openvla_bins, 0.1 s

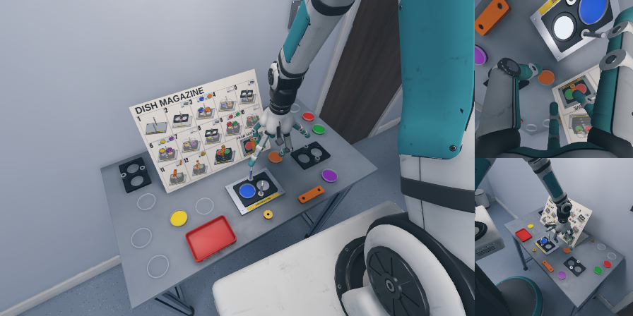R 118 -45 758, 0 63 78, -53 -66 53, 72, tips 0 -44 146, 112 -36 130, 26 36 146, -26 36 146, -113 -37 129. Base. Camera 687, 0 -62 -78

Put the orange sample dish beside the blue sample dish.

134 128 142 128 131 131 115 128 128 128 128 128 128 128 128 128 128 128 128 128 128 128 128 128 128
